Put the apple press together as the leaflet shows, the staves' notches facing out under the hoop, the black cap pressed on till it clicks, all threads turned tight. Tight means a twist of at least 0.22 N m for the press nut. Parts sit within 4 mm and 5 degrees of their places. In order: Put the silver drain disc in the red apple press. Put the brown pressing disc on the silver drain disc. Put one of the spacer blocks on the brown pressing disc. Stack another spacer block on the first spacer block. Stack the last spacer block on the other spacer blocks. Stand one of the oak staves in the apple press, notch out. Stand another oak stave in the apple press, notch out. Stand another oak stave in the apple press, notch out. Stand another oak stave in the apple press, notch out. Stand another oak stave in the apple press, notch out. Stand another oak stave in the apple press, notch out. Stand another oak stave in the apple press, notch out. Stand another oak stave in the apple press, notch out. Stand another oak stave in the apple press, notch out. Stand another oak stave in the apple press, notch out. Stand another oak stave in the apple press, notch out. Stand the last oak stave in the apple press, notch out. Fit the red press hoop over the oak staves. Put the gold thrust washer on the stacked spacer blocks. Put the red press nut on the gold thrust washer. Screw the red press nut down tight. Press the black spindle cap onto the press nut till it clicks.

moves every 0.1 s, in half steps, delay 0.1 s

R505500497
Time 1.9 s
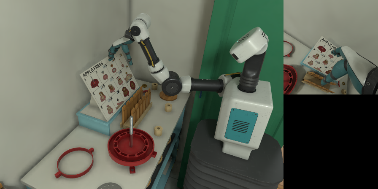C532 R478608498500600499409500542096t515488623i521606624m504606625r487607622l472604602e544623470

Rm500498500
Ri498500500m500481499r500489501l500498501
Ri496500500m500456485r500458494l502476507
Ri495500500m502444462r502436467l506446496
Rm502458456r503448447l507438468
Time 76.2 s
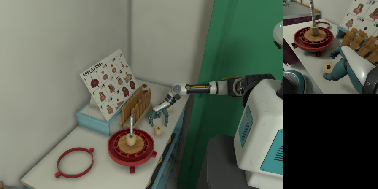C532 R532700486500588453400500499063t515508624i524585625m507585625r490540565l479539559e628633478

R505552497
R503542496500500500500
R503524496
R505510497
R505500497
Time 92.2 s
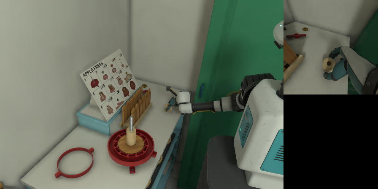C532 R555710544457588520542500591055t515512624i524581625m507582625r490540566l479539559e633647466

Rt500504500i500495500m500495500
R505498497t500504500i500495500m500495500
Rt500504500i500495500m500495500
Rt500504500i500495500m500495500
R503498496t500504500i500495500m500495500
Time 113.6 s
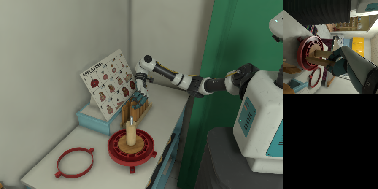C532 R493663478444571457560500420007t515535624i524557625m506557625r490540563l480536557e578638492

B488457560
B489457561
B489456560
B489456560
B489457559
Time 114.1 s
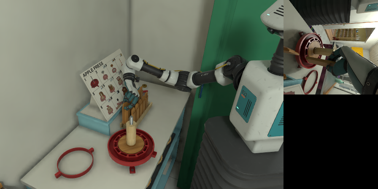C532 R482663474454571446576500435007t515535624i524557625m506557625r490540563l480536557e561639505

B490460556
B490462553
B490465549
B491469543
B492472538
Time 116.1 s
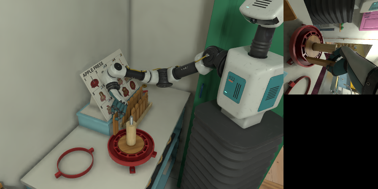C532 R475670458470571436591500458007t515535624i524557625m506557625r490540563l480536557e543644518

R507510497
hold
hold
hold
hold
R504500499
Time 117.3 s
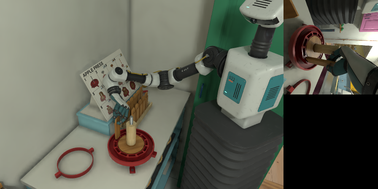C532 R476673457472570434592499461007t515535624i524557625m506557625r490540563l480536557e543645516

R504508499502498500500
R504510499
R504508499
R504510499
R504510501
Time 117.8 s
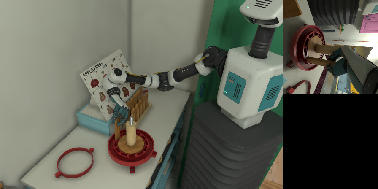C532 R476675457474570434593500462007t515535624i524557625m506557625r490540563l480536557e543646514

R504512499
R504512499
R504512499
R504510501
R504510501
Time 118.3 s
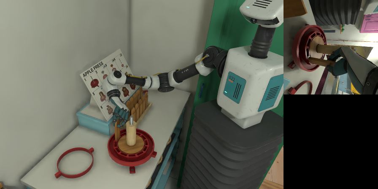C532 R476678457474570434593499462007t515535624i524557625m506557625r490540563l480536557e543647513

R504510499
R504508499
hold
hold
R504502501500500500500t502515494i498492497m500493496
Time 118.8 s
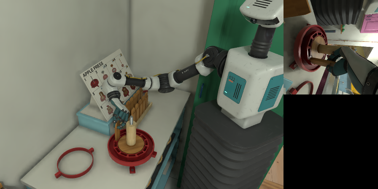C532 R476680457473570434593500462007t515535624i524557625m506557625r490540563l480536557e544648512

Rt501505498i499497499m500497499
Rt500499500i500501500m500501500
Rt500497500i500504500m500503500
R504500499t500496500i500505500m500505500
Rt500492500i500510500m500510500r500500502l500501501
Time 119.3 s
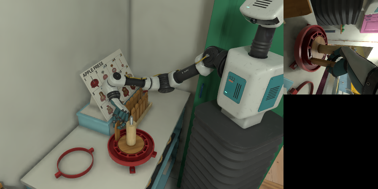C532 R476680457474570434593499462013t515532624i524560625m506559625r490540563l480536557e543648512

Rt500494500i500507500l499502502
Rm500505500r500500502
Rr500500502
Rl500501501
Rt500500501
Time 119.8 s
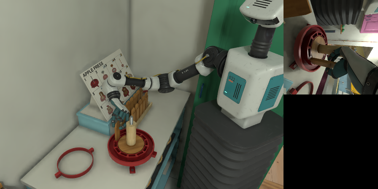C532 R476680457474570434593499462027t515526624i524567625m506567625r490540566l479538559e543648512

hold
hold
hold
R504494499
R504476499
R506454501
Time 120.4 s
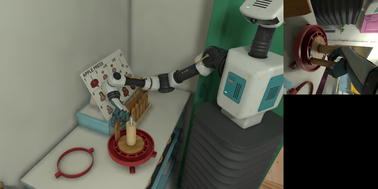C532 R476680457474570434593499462026t515526625i524567625m506567625r490540566l479539560e543648512

R511440514506500499500
R520442533511502496500
R536470564522502490500
R549502591533504486500
R558522607540504483500
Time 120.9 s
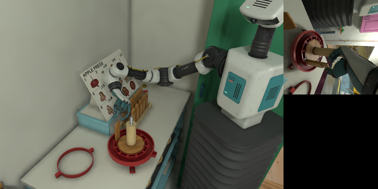C532 R480669466476578442592499462026t515526625i524567625m506567625r490540566l479539560e545638525

R560524610540504483500
R559522603538504483500
R553520592536504485500
R541516569527502489500
R529510549520502492500
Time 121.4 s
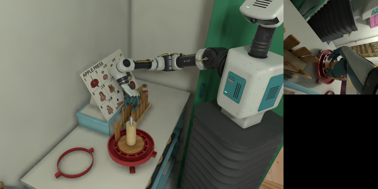C532 R493675492487595471591500458026t515526625i524567625m506567625r490540566l479539560e552624540

R517504526
hold
hold
hold
hold
R508514502
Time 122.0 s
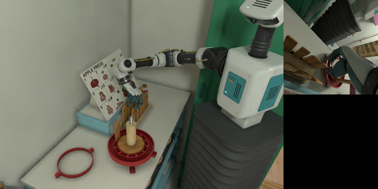C532 R495677497489597477591500458026t515526625i524567625m506567625r490540566l479539560e552622541

R510530502
R510548502
R508552500
R506546499
R506534499
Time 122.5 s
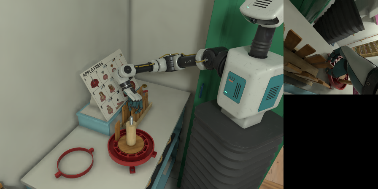C532 R496687497490597477591500458026t515526625i524567625m506567625r490540566l479539560e554630538

R504516501
hold
R504498501
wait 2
R506500501t500506500i500496501m500496501
Ri500496501
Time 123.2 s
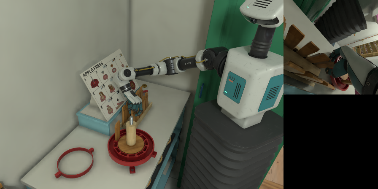C532 R496690497489597477591500458025t515527625i524567625m506567625r490540566l479539560e554633537

Rt500506500i500495500m500496500
Rt500505500i500492500m500494500
Rt500505500
Rt500505500i500493500m500495500
Rt500501500i500497499m500494500
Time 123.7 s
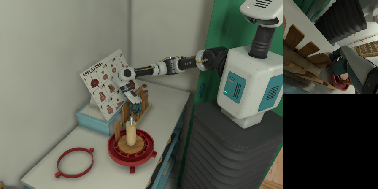C532 R496690497489597477591500458010t515534625i524558626m506560626r490540566l479539560e555633537

Rt500503499i499496499m500499499
R504500501t501512496i498493497m500496497r500500499l500500499
Rt502521492i498490496m500494496r500500497l500500497
Rt503526490i497487495m500490495l501500497
Rt503524490r500500497
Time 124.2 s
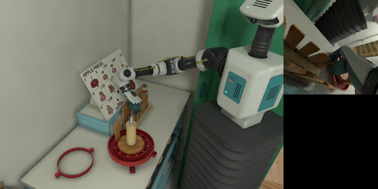C532 R496690497489597477591500458007t514535624i524557626m506558625r490540564l479539558e555633536

Rm499490495r500500497l501501497
Rl502498500
Rt503523491
Rl501498501
Rl501499501
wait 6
R506478499
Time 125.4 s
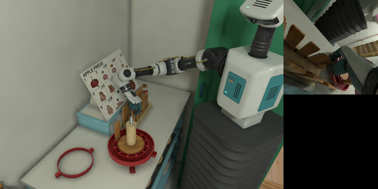C532 R496690497489597477591500458007t514536624i523557626m506558625r491540561l481536557e555633536

R504458499
R497446495502506502500
R487446485499516504500
R464442466499534506500
R443440446498550508500
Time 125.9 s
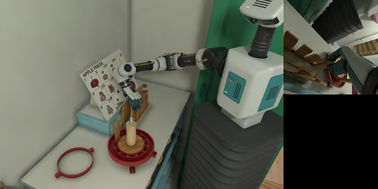C532 R493680495487597478588501452007t514536624i523557626m506558625r491540561l481536557e552625540

R429446425496564507500
R426456410496570507500
R427466396495574507500
R431476386495574505500
R434484381495574503500
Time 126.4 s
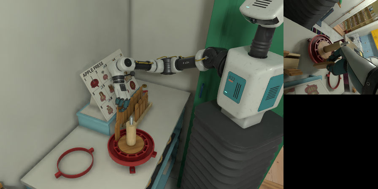C532 R474668475472595487548502412007t514536624i523557626m506558625r491540561l481536557e547637527

R443488377496574501500
R471490378498568498500
R501494384499560494500
R516498409500544492500
R519500434500530492500
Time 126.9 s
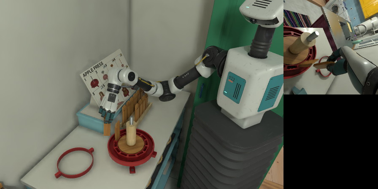C532 R465665449471596501497500400007t514536624i523557626m506558625r491540561l481536557e544656497

R512500468501516496500
hold
hold
R505502497
hold
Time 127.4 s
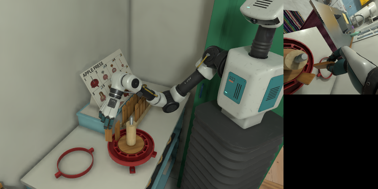C532 R467665442475597504482500402007t514536624i523557626m506558625r491540561l481536557e546660484

hold
hold
R505502493
hold
hold
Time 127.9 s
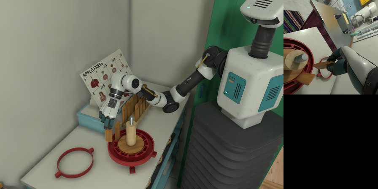C532 R467665441475597504482500402007t514536624i523557626m506558625r491540561l481536557e546660483

hold
B499502500
B495509501
B489520502
B485529502
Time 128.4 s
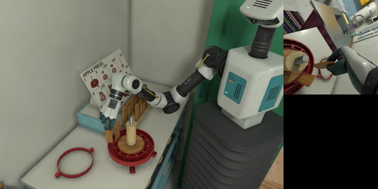C532 R470666439475597504483500402007t514536624i523557626m506558625r491540561l481536557e549661480

B485529502
B489520502
hold
hold
hold
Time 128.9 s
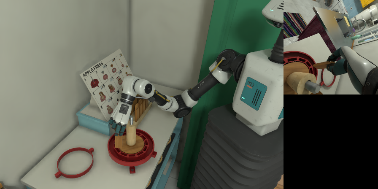C532 R480665431474597505483500401007t514536624i523557626m506558625r491540561l481536557e557660475

hold
hold
hold
hold
hold
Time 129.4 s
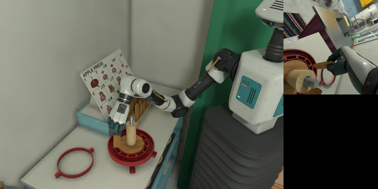C532 R479665431475597504483500401007t514536624i523557626m506558625r491540561l481536557e557661475

hold
hold
R501502504500514500500
R501502506500530500500
R498506510500548500500
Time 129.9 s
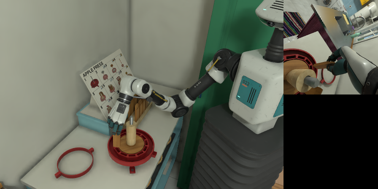C532 R478666433476597506474500404007t514536624i523557626m506558625r491540561l481536557e558661475

R493508515502562500500
R490510518502572500500
R487512522502576502500
R487512522502578502500
R487512522502578500500
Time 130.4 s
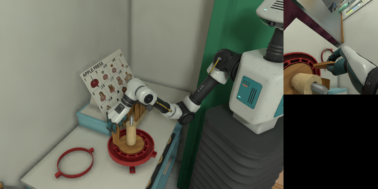C532 R475668439484597519424499435007t514536624i523557626m506558625r491540561l481536557e564666463

R487510522502576500500
R487510522504572501500
R490508518504560501500
R493506513502546500500
R499508506502528502500
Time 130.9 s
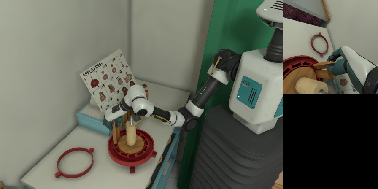C532 R472670445497597525401500485007t514536624i523557626m506558625r491540561l481536557e564664452

R502512502502514502500
R504512499
hold
hold
R503500496
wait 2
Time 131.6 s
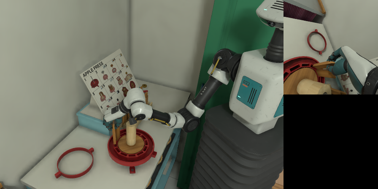C532 R471672446498597526400500491007t514536624i523557626m506558625r491540561l481536557e565664451

hold
hold
R504498499
hold
hold
R502500498
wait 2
R505502497500500500500
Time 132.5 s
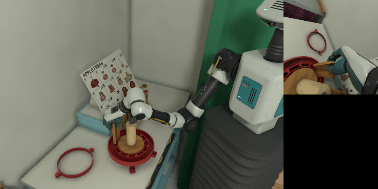C532 R471672446498597526400500491007t514536624i523557626m506558625r491540561l481536557e565664452

R507504497500502500500
R507504495498502502500
R507504495498504502500
R507504495
R509506498500504502500
R509506496
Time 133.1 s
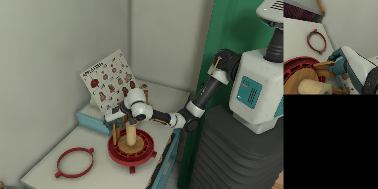C532 R472673446498597524400499494007t514536624i523557626m506558625r491540561l481536557e566665452

R509506496497502504500
R507506495498502502500
R505508497
R505510497500502500500
R505510497
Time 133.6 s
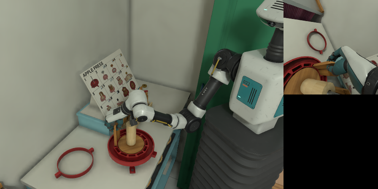C532 R473674445497597523400498496007t514536624i523557626m506558625r491540561l481536557e568666452

R505510497
R503510496
R503512496
R505512497
R504514499
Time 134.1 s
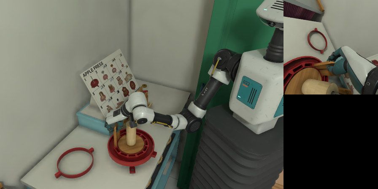C532 R473677445497597523400498497007t514536624i523557626m506558625r491540561l481536557e569667452

R504514499
R502512498
R503510496
R503508496
hold
